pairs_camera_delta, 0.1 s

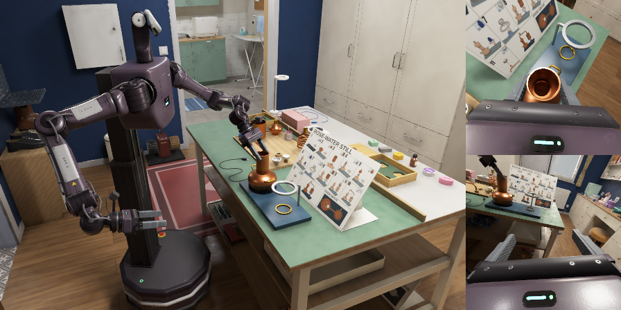R -243 212 1093, 94 -1 35, 34 10 -93, 110. L 134 2 1468, 53 85 -3, -62 36 -69, 57. Base. Camera 1634, -3 -89 -45

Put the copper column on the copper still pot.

R: position x=+0 y=+0 z=+0 rotation rx=-0.1 ry=+0.0 rz=+0.0 | L: position x=+0 y=+4 z=+1 rotation rx=+0.1 ry=+0.2 rz=-0.3 grip=-12 | base forward=+0 left=+0 turn_left=+0.0
